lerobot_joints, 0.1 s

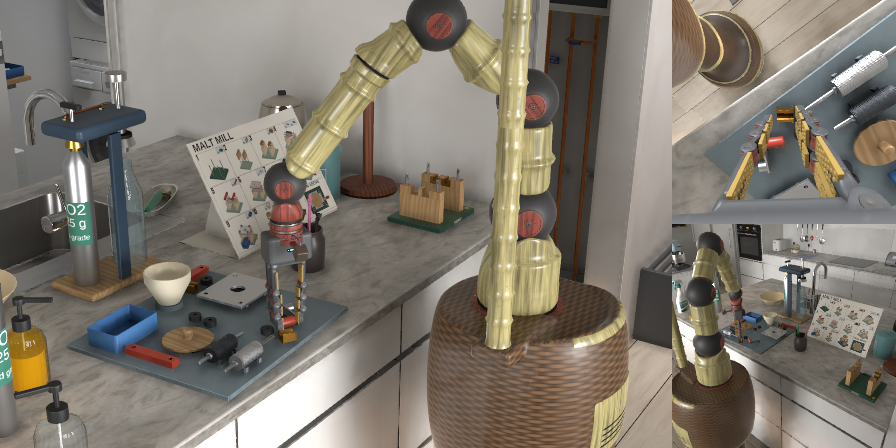R joints -37 1 38 104 0 36 66, 396 281 68, 0 0 -100, 47 88 0, 35. Torso joints 254. Base. Camera -794 1714 990, 56 -75 -36, -80 -60 0
{"j1.pos": -37.5, "j2.pos": 1.3, "j3.pos": 37.8, "j4.pos": 104.5, "j5.pos": -0.2, "j6.pos": 36.4, "j7.pos": 65.9, "grip.pos": 27, "t1.pos": 253.8, "forward.pos": 0.0, "left.pos": 0.0, "turn_left.pos": 0.0}

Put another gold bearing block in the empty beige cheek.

{"j1.pos": -37.6, "j2.pos": 1.6, "j3.pos": 38.0, "j4.pos": 104.4, "j5.pos": -0.2, "j6.pos": 36.0, "j7.pos": 66.1, "grip.pos": 27, "t1.pos": 253.8, "forward.pos": 0.0, "left.pos": 0.0, "turn_left.pos": 0.0}
